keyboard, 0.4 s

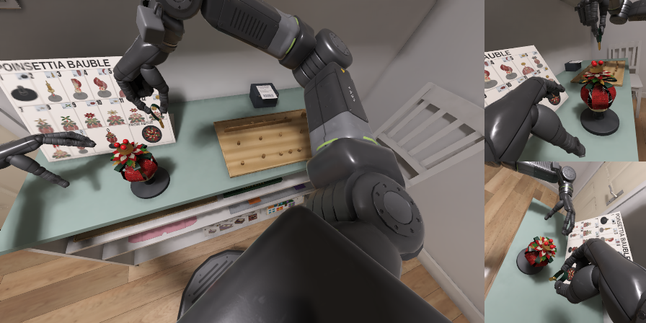R -183 236 314, 5 100 1, -100 5 -6, 9, tips 15 29 124, 16 62 125, 7 44 66, -10 42 59, -22 40 54. L -410 374 249, 66 74 8, -40 44 -80, 96, tips 15 12 123, 21 -106 124, 4 -106 125, -13 -107 122, -28 -104 102. Base. Head -43 49. Camera 1304, 6 80 59, 100 -7 0

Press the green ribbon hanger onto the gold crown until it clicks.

R> a50 r5 s25 q16 l1 x9
